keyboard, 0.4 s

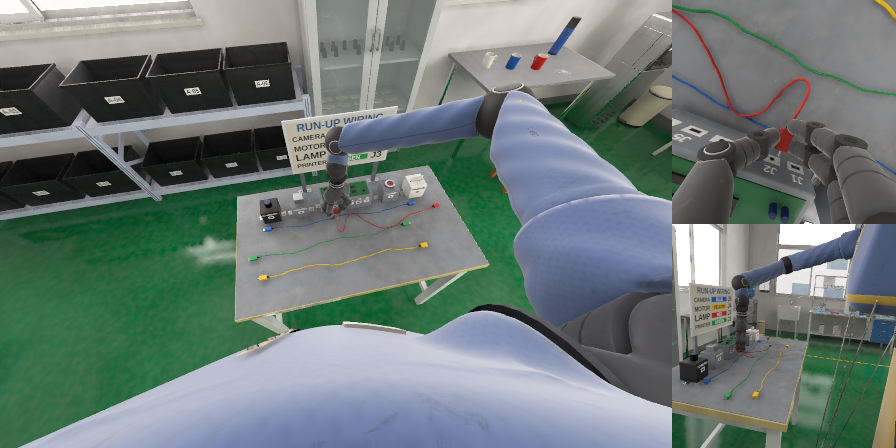R 2 819 577, 0 100 0, -85 0 -52, 9, tips 0 -16 176, 15 14 177, -15 16 179. Camera 883, 0 85 53, 100 0 0

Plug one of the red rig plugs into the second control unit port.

> x9
